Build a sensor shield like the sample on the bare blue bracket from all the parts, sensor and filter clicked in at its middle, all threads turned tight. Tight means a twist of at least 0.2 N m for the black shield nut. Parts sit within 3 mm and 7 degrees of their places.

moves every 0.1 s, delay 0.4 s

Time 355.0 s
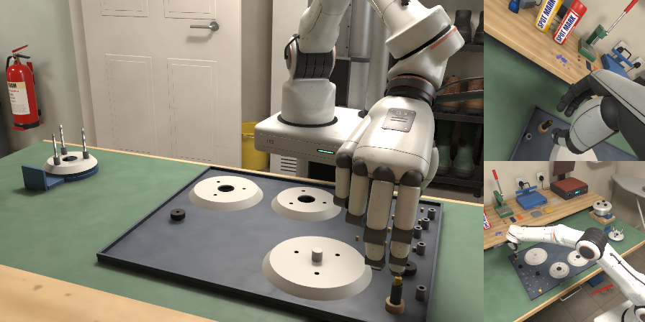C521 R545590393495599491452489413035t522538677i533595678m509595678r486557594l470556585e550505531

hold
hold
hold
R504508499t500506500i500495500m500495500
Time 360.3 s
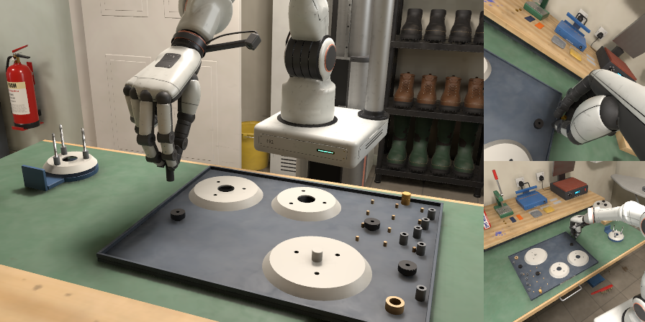C521 R461583465495599490452489413001t521556676i533578678m509578678r485561579l469559572e529477578

R459498536
R460497535
R459497536
R459497536
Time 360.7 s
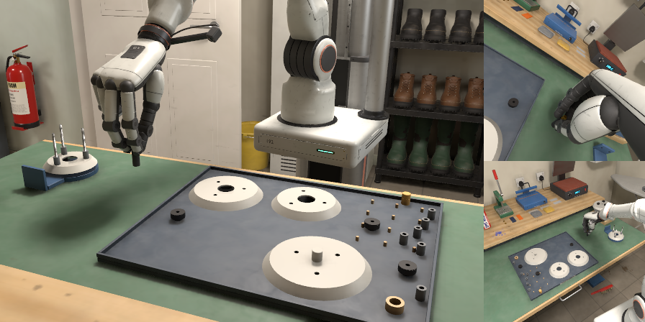C521 R443582480496599490452489413001t521556676i533578678m509578678r485561579l469559572e526477582

R459497536
R460497536
R461497534
R463497532
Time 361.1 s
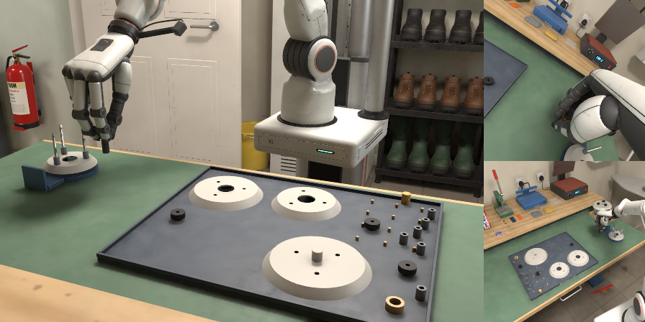C521 R425581495496599490452489413001t521556676i533578678m509578678r485561579l469559572e520478583

R470498526
R479499519
R490499510
R498499504
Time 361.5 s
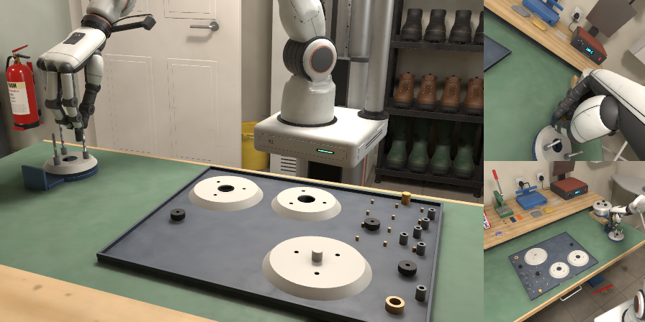C521 R408580510496599490452489413001t521556676i533578678m509578678r485561579l469559572e511481585

hold
hold
hold
hold
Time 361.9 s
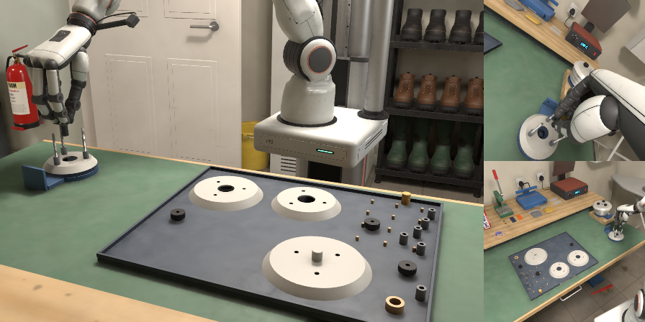C521 R402580515496599490452489413001t521556676i533578678m509578678r485561579l469559572e507482585

R502499499
R503499499
hold
hold
hold
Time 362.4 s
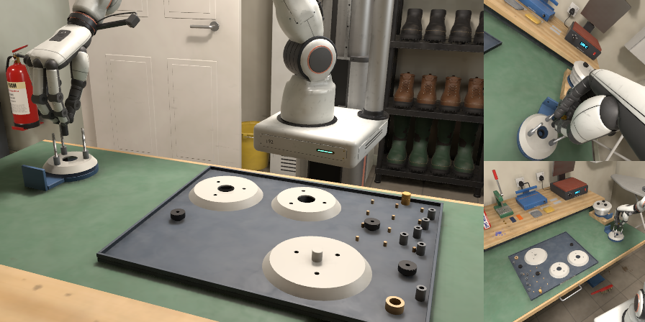C521 R402580515495599490452489413001t521556676i533578678m509578678r485561579l469559572e508482585

R501509500501500499500
R501520501502500499500
R501526501
R501526501
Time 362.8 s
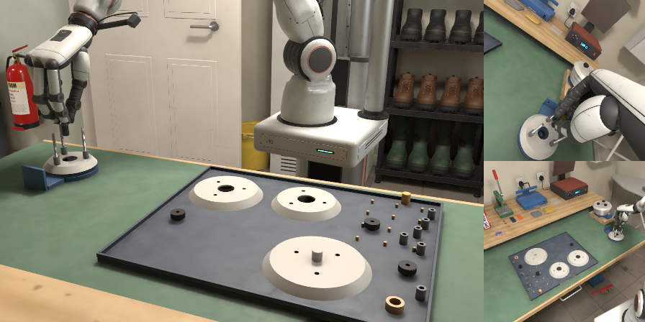C521 R403580515495599490452489413001t521556676i533578678m509578678r485561579l469559572e508482585

R501524500
R501520500
R501511501500500500500
R501503501
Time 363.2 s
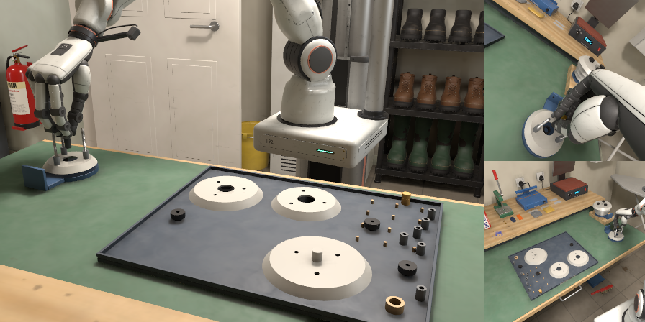C521 R403590515497600492452491413001t521556676i533578678m509578678r485561579l469559572e504484584

hold
hold
hold
hold
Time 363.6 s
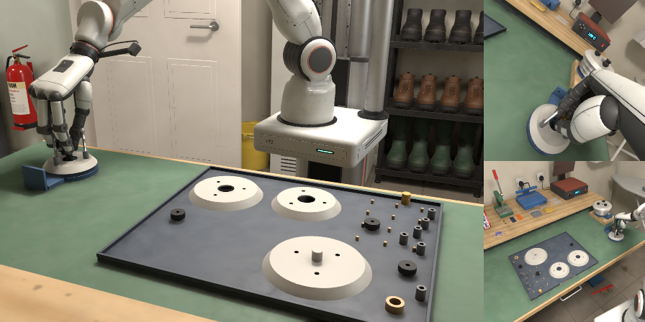C521 R403596515497600492451491413001t521556676i533578678m509578678r485561579l469559572e502486583

hold
R501501500
R501503500t501522491i498488495
R501504500
R501504501
R501505501
R501499500
hold
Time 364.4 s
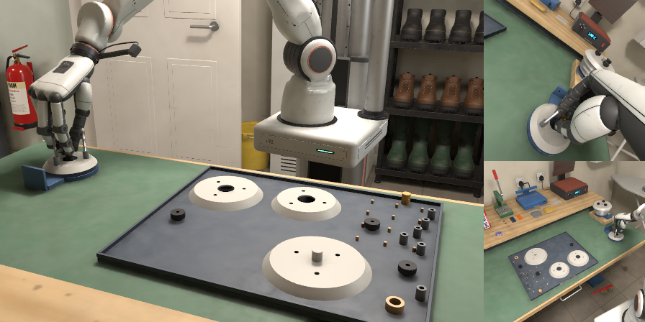C521 R403597515497600492451491413001t521556676i534577678m509578678r485561579l469559572e501486583

hold
R501499501
hold
hold
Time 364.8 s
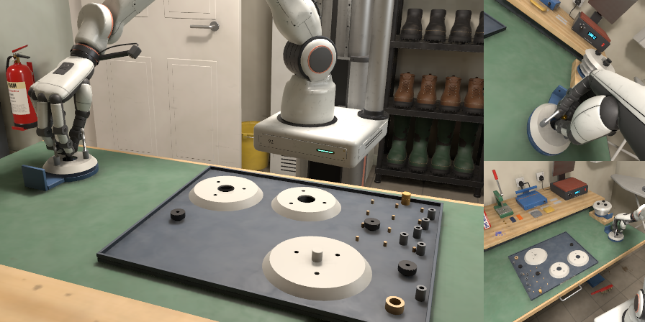C521 R403597515497600492451491413000t521556676i534576677m509579678r485561579l469559572e501486583

Rt501517494i497492497m499490495
R502498501t501514495i498493497m499491496
R502497501500500501500
R501497501499500502500m500492496
R501498501499500503500
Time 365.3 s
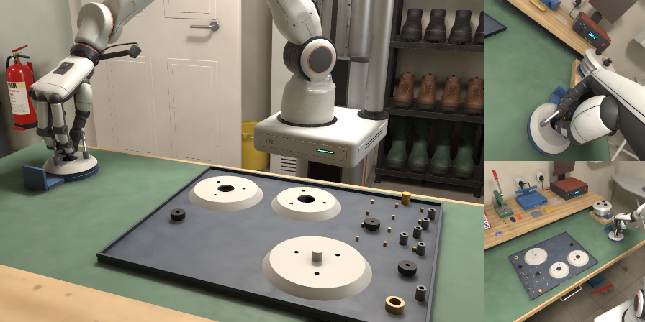C521 R403597515497600492451491413000t521556676i534577677m509579678r485561579l469559572e501486583

R502501501
R502503500
R501503500
R501504501t502517494i497492497m500490495
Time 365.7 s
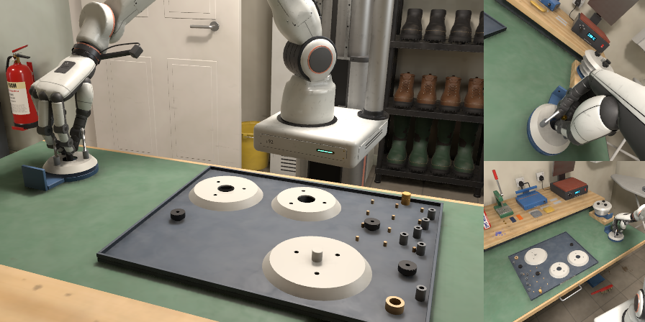C521 R403597515494599491452489413001t521555676i534576677m508578677r485561579l469559572e503485583

R501499500t502521493i497490497m500489495
hold
Ri497490496
hold
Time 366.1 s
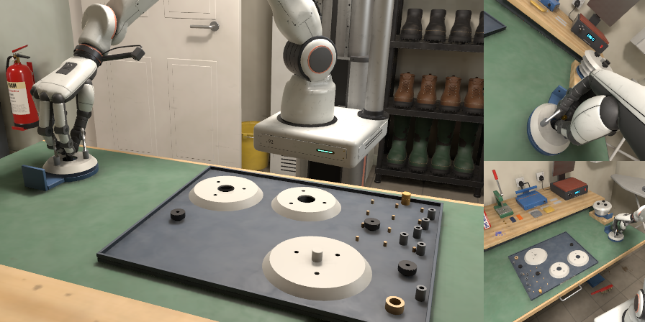C521 R403597515494599491452489413001t521556676i534577677m509579677r485561579l469559572e502485583

hold
hold
Rt503522492i497489496m499488494
R501500501
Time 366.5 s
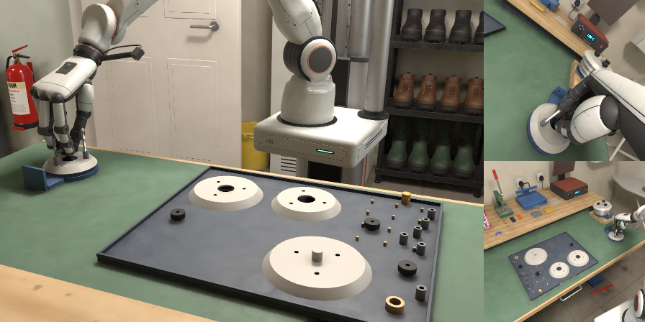C521 R403597515494599491451489413001t521556676i534577678m509579678r485561579l469559572e502485583

hold
R501501500
hold
R501500501
R502499501
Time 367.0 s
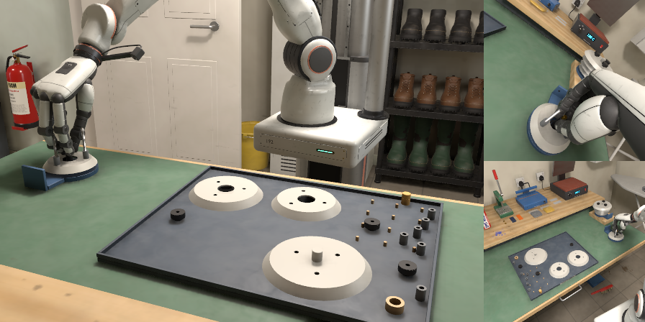C521 R403597515494599491452489413001t521556676i533577678m509579678r485561579l469559572e502485583

R501499500
R500498500
R501497501
R501498501
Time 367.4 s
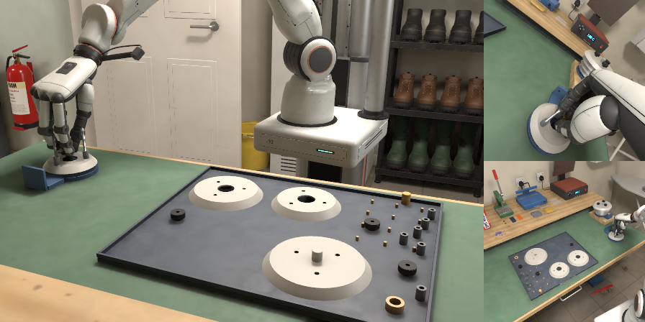C521 R403597515494599491452489413001t521556676i533577678m509579678r485561579l469559572e503485583

R501500501
R501501500
R501501500
R501501500
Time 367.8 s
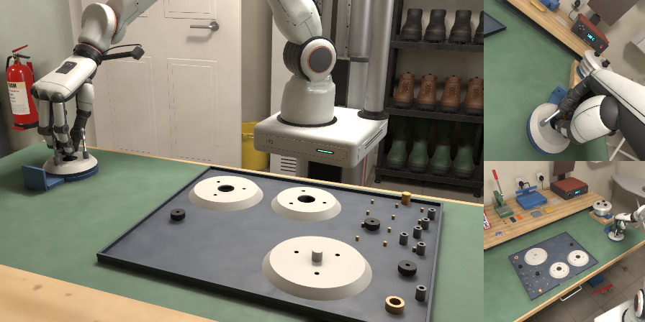C521 R403597515494599491452489413001t521556676i533577678m509579678r485561579l469559572e503485583

hold
R500501501
R501500502
hold
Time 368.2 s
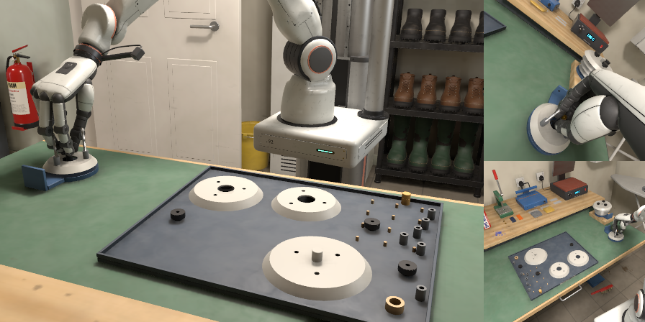C521 R403597515494599491452489413001t521556676i533577678m509579677r485561579l469559572e502485583

R502499501
R503498500
R502498500
R501498499
R502497499
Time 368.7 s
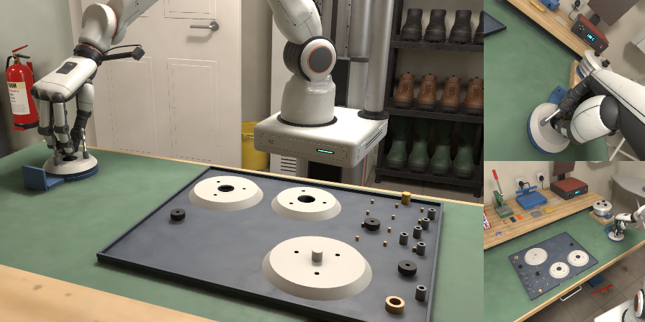C521 R403597515494599491452489413001t521556676i533577678m509579677r485561579l469559572e503485583

R502498500
R501499500
R500500500
R501501500
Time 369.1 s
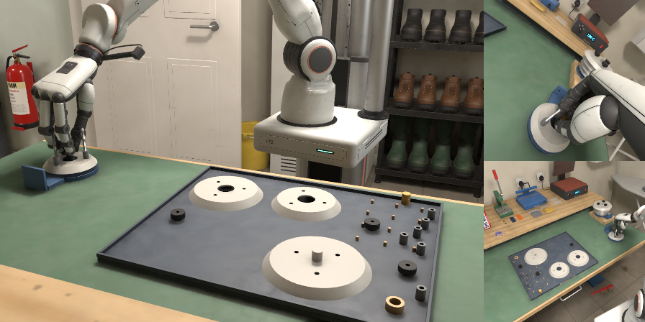C521 R403597515494599491451489413001t521556676i533577678m509579677r485561579l469559572e503485583

R501501500
R501502500
R502502500
hold
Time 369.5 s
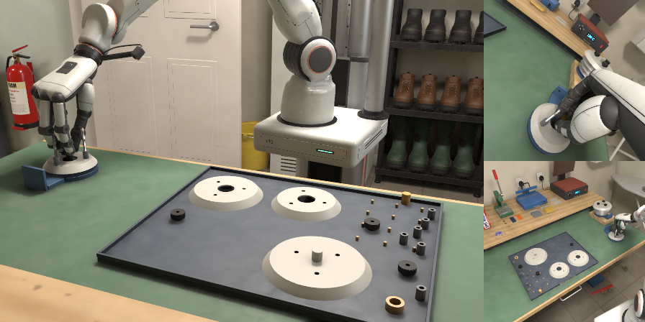C521 R403597515494599491451489413001t521556676i533577678m509579677r485561579l469559572e503485583

hold
R501502500
R501501501
hold
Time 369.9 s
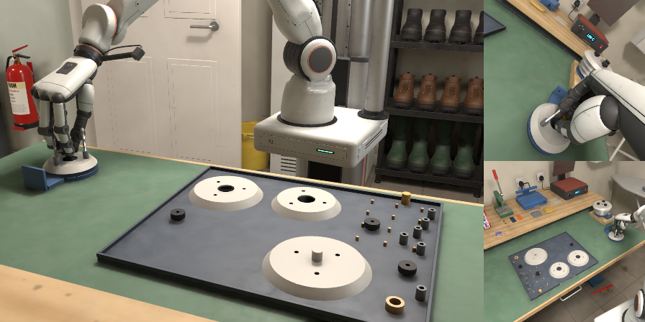C521 R403597515494599491451489413001t521556676i533577678m509579677r485561579l469559572e503485583

R502500499
R501499498
hold
R500498500
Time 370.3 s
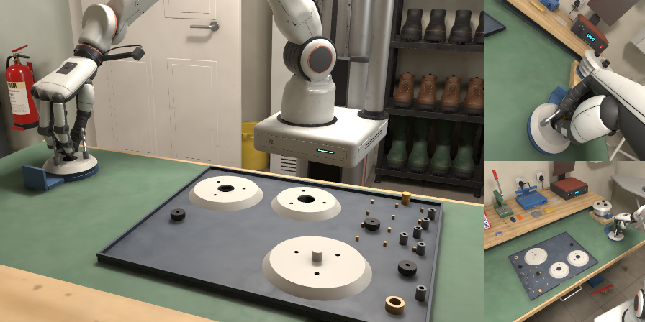C521 R403597515494599491451489413001t521556676i533577678m509579677r485561579l469559572e503485583

hold
R501499500t502521492i498488495
hold
R501501501
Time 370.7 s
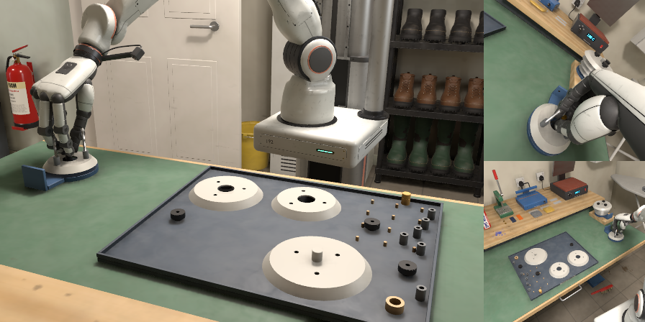C521 R403597515494599491451489413001t521556676i533577678m509579677r485561579l469559572e502485583

R501501501
R501502500
hold
R501501500
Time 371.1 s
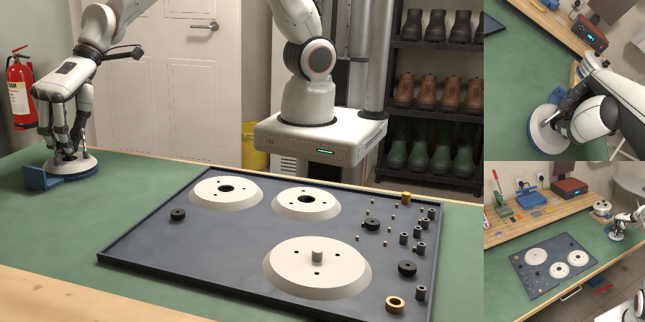C521 R403597515494599491452489413000t521556676i534577677m509578677r485561579l469559572e502485583

R501501500
hold
R501501501
R501501501500499501500
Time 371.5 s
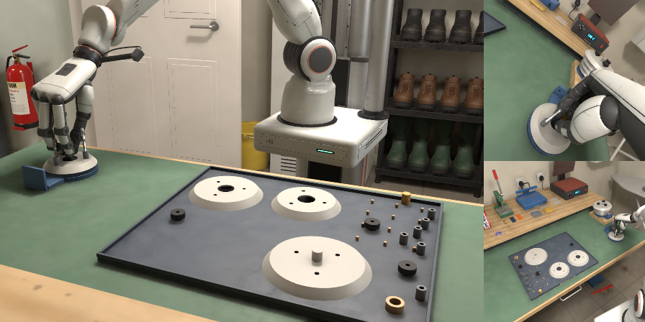C521 R403598515494599491452489413000t521556676i534576677m509579677r485561579l469559572e502485583

hold
R501500500
R500501500
R500502500500499501500
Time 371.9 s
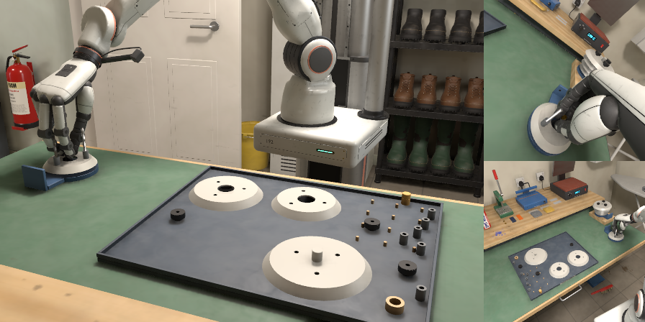C521 R403599515494599491452489413000t521556676i534576677m509579677r485561579l469559572e502486583

hold
hold
R501501500500499500500
hold
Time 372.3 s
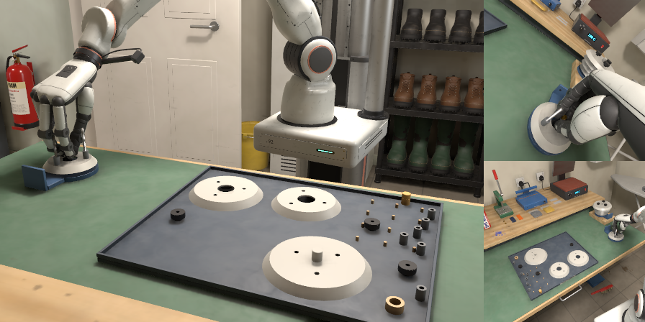C521 R402599515493599491452489413000t521556676i534576677m509578677r485561579l469559572e501486583

hold
R501499500
hold
hold
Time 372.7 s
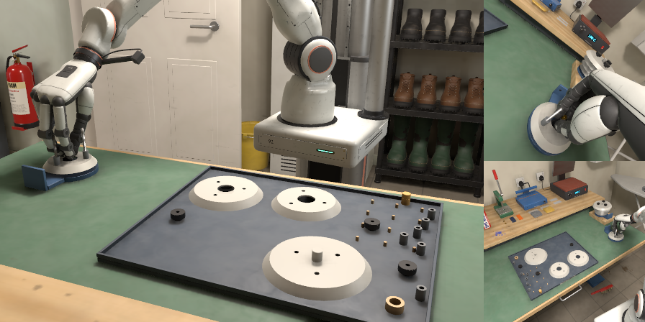C521 R402599515493599490453488412000t521556676i534576677m509579677r485561579l469559572e501486583

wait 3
R501501500
R501503500
R501504500
R501506500
R501508500
R501510500
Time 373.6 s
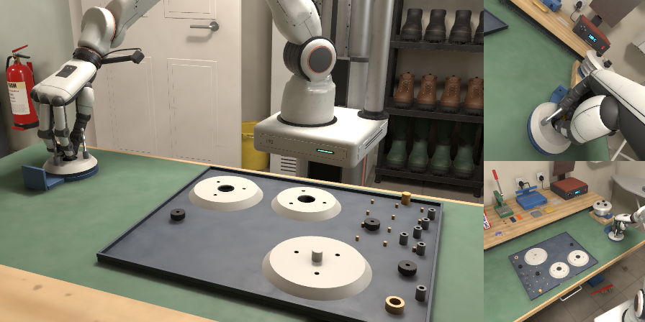C521 R402599515493599490453488412000t521556676i534576677m509579677r485561579l469559572e501486583

R501511500
Rt503523491i497491496m499489495
hold
hold
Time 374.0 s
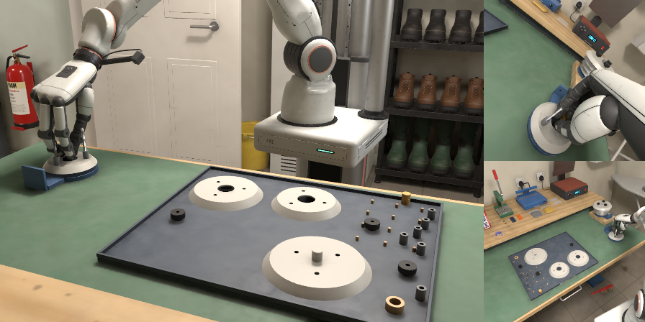C521 R402599515493599490453488412000t521556676i534576677m509578677r485561579l469559572e501486583

R500509500
R500506500
R500504500
R500501500
R500499500
R500498500
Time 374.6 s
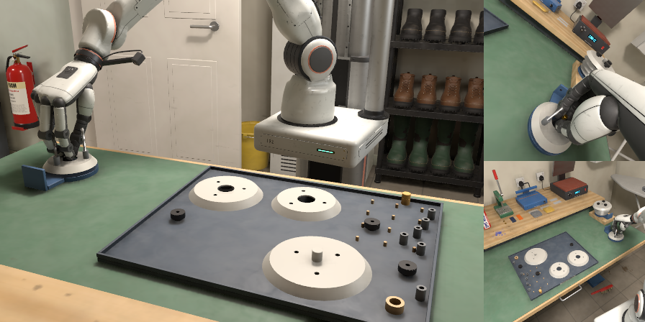C521 R402599515493599490453488412000t521557676i534577677m508578677r485561579l469559572e501486583

hold
hold
Rt503520493i498491497m500490496r500500501l500500501
Rt502509497i499498499m500497498r500499502l501498505
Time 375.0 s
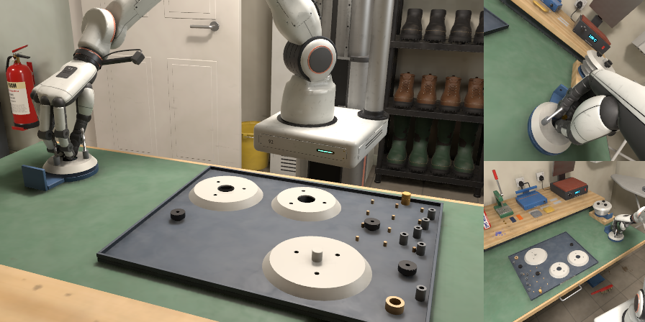C521 R402599515493599491454488412000t521557676i534577677m508579677r485561579l469559572e501486583

Rt501496500i500505500m500504500r500497508l502497510
Rt500492501i500507501m500506500r500497512l501498506
Rt500491501i500507501m501506500l500499503
Rt500493501i500505501r500499508l500500502
Rt500498500i500501500m500501500
R502502500r500500505l501500502
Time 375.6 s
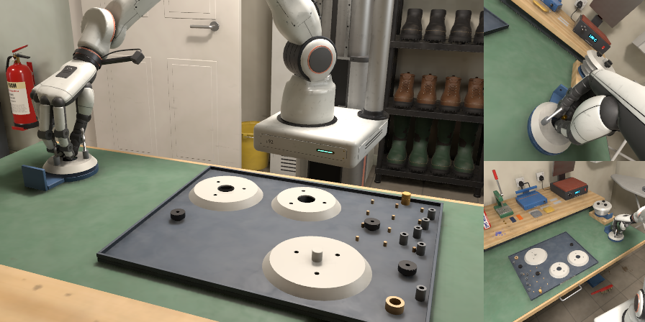C521 R402599515493599491454489412004t521554676i534580677m508581677r485559585l470557579e501486583

Rt500501500r500500505l501500502
Rl501500502
R502497500r501500505
R502488500l501499502
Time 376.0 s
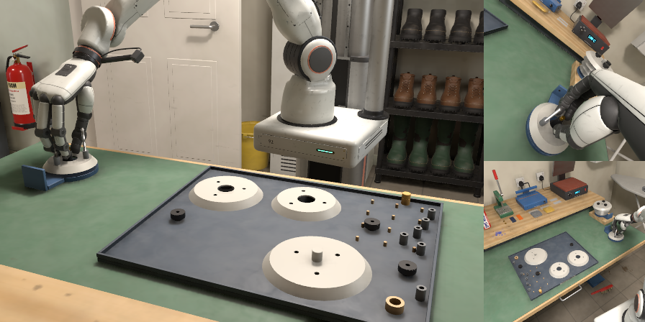C521 R402598515492599491454488412017t521547677i534585678m509585678r486557592l469556582e502486583

R502476500
R501466501r500500498
R501465501
R501472500r499500497
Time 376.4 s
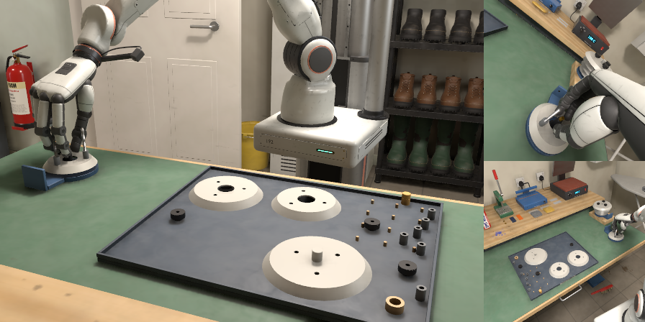C521 R402596515493599491454488412016t521548677i534585678m509585678r486557597l470556584e503485583

R501483500
hold
R501498501
hold
